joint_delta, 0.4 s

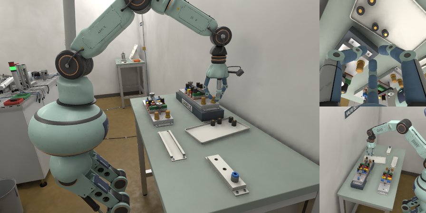R joints 17 37 77 3 59 148, 550 -174 125, -1 1 -100, -98 -22 1, 25, tips 0 -20 147, 18 11 147, -18 10 146. Torso joints 267. Base. Camera 125 -886 390, 22 91 -35, 97 -25 -4

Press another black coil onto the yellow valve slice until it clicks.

R530662271498561511499t500500500i500500500m500500500 B500500500
